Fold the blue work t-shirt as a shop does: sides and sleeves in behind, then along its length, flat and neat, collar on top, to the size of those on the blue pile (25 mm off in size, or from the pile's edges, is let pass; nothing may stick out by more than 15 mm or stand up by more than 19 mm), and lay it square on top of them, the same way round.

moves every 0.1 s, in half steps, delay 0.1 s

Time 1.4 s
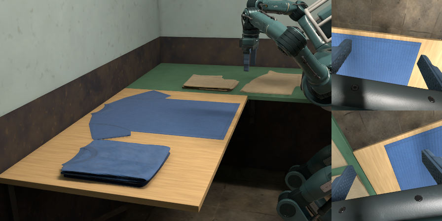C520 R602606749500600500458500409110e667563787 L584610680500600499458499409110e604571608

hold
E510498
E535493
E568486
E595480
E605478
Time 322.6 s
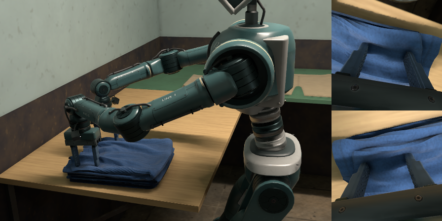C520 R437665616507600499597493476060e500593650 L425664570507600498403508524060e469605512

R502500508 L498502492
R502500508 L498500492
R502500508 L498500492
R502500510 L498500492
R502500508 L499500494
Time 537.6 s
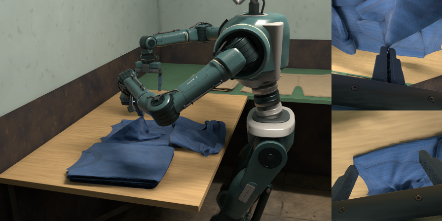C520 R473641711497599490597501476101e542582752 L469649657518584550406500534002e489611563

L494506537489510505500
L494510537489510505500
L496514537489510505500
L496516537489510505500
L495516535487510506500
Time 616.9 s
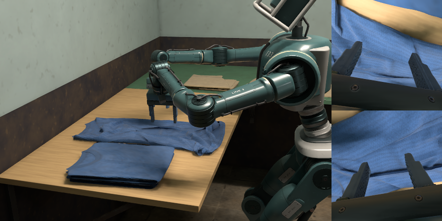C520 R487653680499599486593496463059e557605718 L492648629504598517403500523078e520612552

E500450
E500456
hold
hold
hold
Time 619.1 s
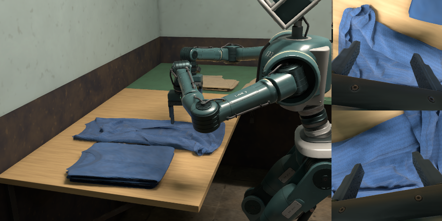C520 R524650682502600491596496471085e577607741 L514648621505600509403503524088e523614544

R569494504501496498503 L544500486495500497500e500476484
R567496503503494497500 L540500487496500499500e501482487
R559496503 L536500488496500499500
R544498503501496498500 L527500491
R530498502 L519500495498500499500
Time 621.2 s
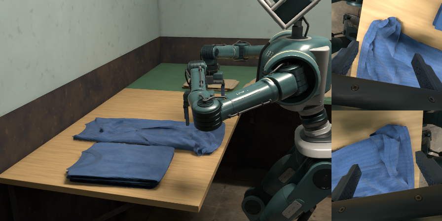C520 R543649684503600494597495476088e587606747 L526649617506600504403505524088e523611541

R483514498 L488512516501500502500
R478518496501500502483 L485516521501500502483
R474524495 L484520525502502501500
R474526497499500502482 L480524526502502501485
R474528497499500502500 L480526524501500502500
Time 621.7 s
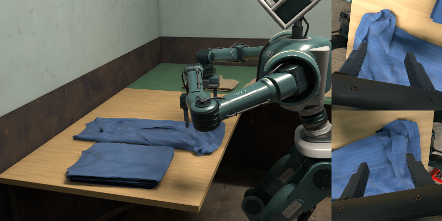C520 R537654683503600493597496476053e584608745 L522654623505600505403504525054e522613546

R476530496499500502481 L482528524501500502483
R478530496501500504500 L483530521503500503500
R480532495501500504487 L484532517503500503486
R482534496 L485534514
R483534498499500502492 L487536514501500502491
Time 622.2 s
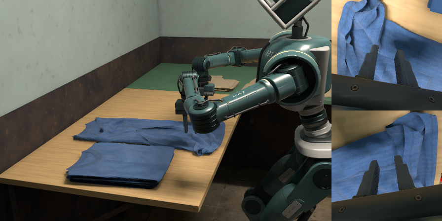C520 R531663682500600493597498476026e582612742 L518662628503600506403502525028e522617550

R485534498 L489536511
R487536499501500502494 L490536509501500502493
R489534499 L491534506
R493530498 L493532506501500502497
R496522499 L495526503
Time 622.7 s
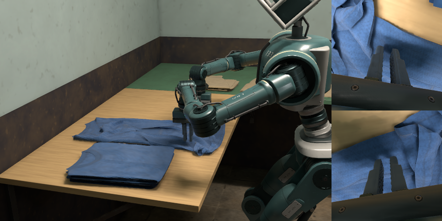C520 R528672681499600493597499476013e581616740 L515671630502600506403500525009e523621552

R496516499 L496518501
hold
R500502500500500500503 L500502500
hold
R500500500500500500495
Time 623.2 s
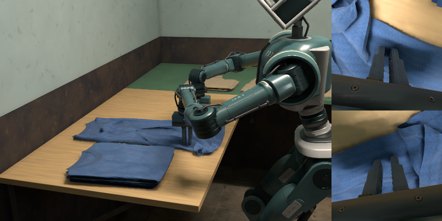C520 R528674681499600493597499476016e581617740 L515674631502600506403500525009e523622552

hold
hold
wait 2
R500502500 L500502500
R500504500 L500504500
R500504500 L500506500
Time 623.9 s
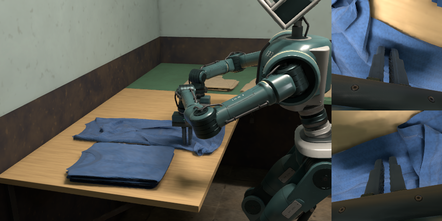C520 R528674681499600493597499476010e581617740 L515674631502600507403500525009e523622552

R500504500 L500506500
R500504500 L500504500
R500504500 L500504500
R500504500 L500504500
R500504500 L500504500
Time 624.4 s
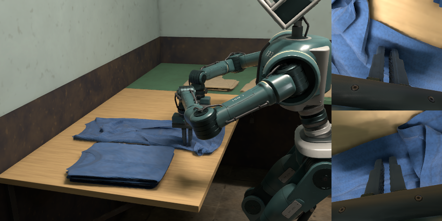C520 R528676681499600493597499476010e581618740 L515675631502600507403500525009e524622552

L500504500
R500502500 L500506500
R500504500
R502504499 L502504499
R506504498 L506504498
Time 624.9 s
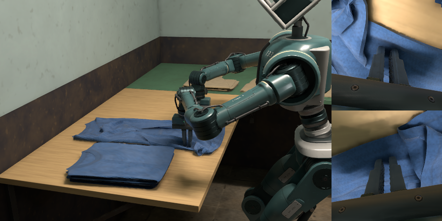C520 R528676681499600493597499476010e581618740 L515676631502600507403500525009e524623552

R510504497 L511504495
R514504496 L515504494
R519504493 L519504493
R525504491500500500500 L525504491
R528502490 L528504488
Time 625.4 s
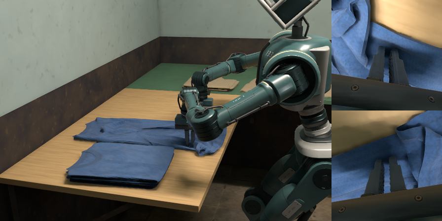C520 R531677680499600493597500476010e582619740 L518676629501600507403500525009e524623551

R528502490 L530504488
R528504488 L530504488
R530504488 L530506488
R530504488 L530506488
R530504490 L530504488
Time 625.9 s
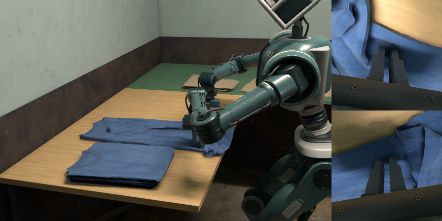C520 R539677677498600493597500476010e585620742 L526676626501600507403499525009e526624547

R530504490 L530504488
R530504490 L530504490
R530504488 L530504490
R530504488 L530504488
R530504488 L530504488
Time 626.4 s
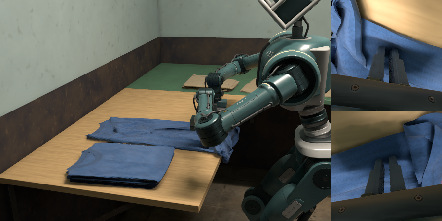C520 R547677674498600493597500476010e587621743 L534676624501600507403500525009e527625544

R530504490 L530504488
R530504490 L530504488
R530502490 L532504487
R528504490 L530504488
R526504489 L528504488
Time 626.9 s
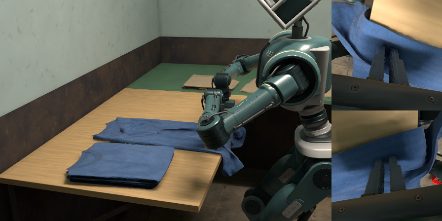C520 R554677671498600494597500476010e589622743 L541676621501600507403500525009e529627542

R526502489 L526504489
R523504492 L523504492
R517504495 L519504493
R514502496 L513504494
R510504497 L509504495
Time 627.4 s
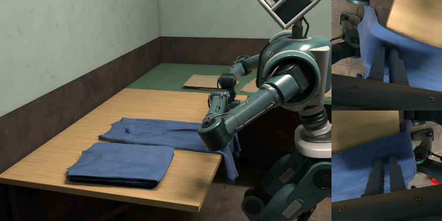C520 R559677669498600493597500476010e589623743 L546676619502600507403500525009e530628541

hold
R502502499
hold
hold
hold
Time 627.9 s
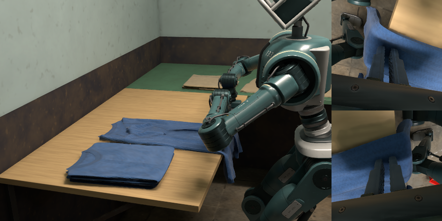C520 R560677669498600493597500476010e589623743 L546676619502600507403500525009e530628541

hold
hold
hold
hold
hold
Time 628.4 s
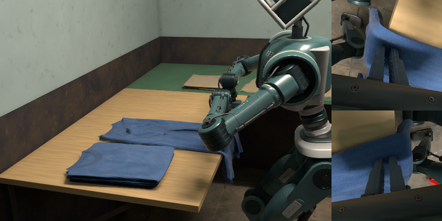C520 R560677669499600493597500476010e589623743 L546676619502600507403500525009e530628541

hold
hold
hold
hold
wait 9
R496504501 L498504501
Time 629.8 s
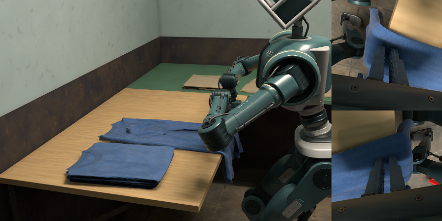C520 R560677669499600493597500476010e589623743 L546676619502600507403500525009e530628541

R490502503 L492504502
R485502504 L486504504
R481504505 L480504503
R479502506 L478504504
R479502506 L478504504
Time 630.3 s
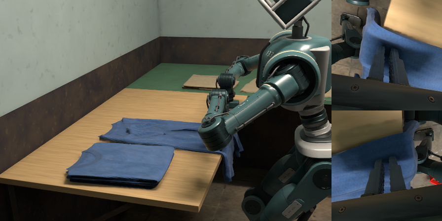C520 R556677670499600493597499476010e589623743 L543676619502600507403500525009e529627541

R479502506 L479504506
R479502506 L479504506
R478504504 L479502506
R478502504 L480504503
R483502505 L484504502
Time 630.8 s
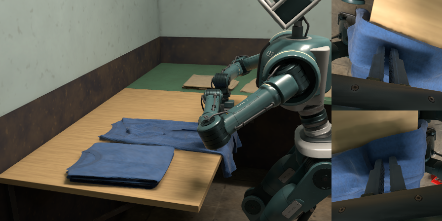C520 R551677671499600493597499476010e587622742 L538676621502600507403500525009e529626542

R488502503 L488502503
R492502502 L492504502
hold
hold
hold
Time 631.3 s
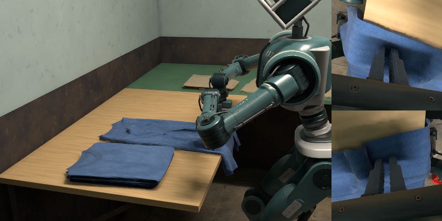C520 R550677671499600493597499476010e587622742 L537676621502600507403500525009e529626542

hold
hold
hold
hold
hold
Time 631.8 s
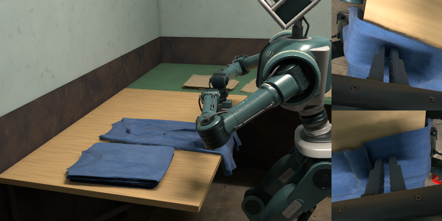C520 R550677671499600493597499476010e587622742 L537676621502600507403500525009e529626542

hold
hold
hold
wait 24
R498494501 L498494501
R498484501 L498486501
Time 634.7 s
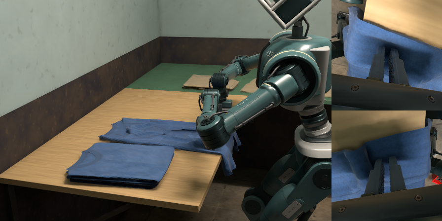C520 R550677671499600493597499476010e587622742 L537676621502600507403500525009e529626542

R498474501 L499474502
R497464503501500502500 L497464503501498502500
R486458508502500508500 L486458508502498506500
R472456512501500512500 L471456514503500510500
R457462516503500512500 L456462520503500512500
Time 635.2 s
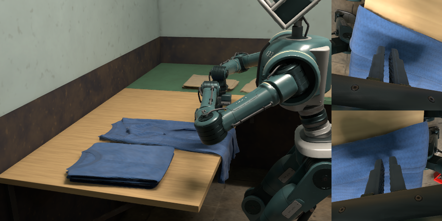C520 R548668673495600494597503476010e586619743 L535667622499600507403497524009e527623543

R445470519503500512500 L446472523503500512500
R439478521503500510500 L440480524503500512500
R437482521503500510500 L440484522503500510500
R437486521503500510500 L438486523503500510500
R435488522503500510500 L438488523503500510500
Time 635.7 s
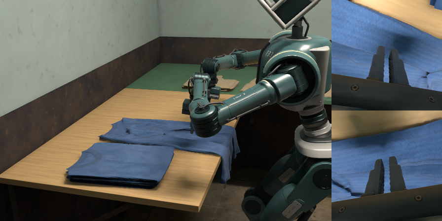C520 R531661678485599497596514476010e583614742 L518661629488599510404486524009e523618549

R435490522503500510500 L438490523503500510500
R435492522503500510500 L438492523503500510500
R435496522503500512500 L435496522503500512500
R435498522503500512500 L436498523503500512500
R435500522501500512500 L435500522503500512500
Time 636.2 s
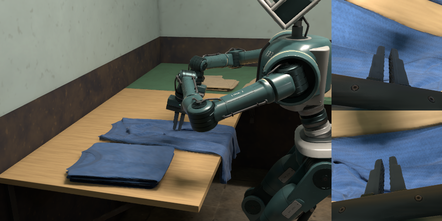C520 R515659684477597499595522476010e580613741 L503659635480597512405478523009e521616553

R435502522502500514500 L437502521504500514500
R435504522504500514500e485496490 L437504521504500514500
R435506522504500514500e482494488 L437506521504500514500
R437506521503500512500 L439506521503500512500
R443508518503500512500 L441508518503500512500
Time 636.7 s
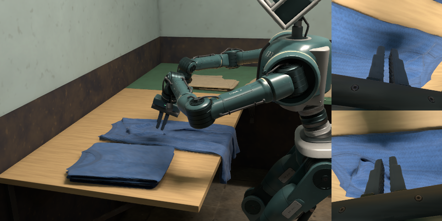C520 R496660690465594501591534477010e575613737 L484660641469594515409466522009e520615560

R450510515503500510500 L450508515503500510500
R460510513502500508500 L460510513502500508500e498496515
R469508508502500506500 L470506510502500506500
R479506506502500506500 L479504506502500506500
R488504503 L490504503
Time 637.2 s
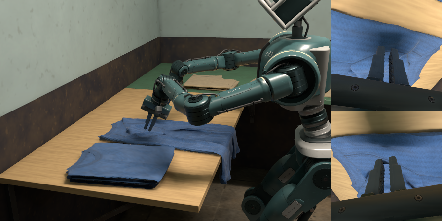C520 R486662693459591503589540478010e572613734 L474662644463591517411460522009e519615563

hold
L500500500
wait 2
B501500500
B502500500
B503500500
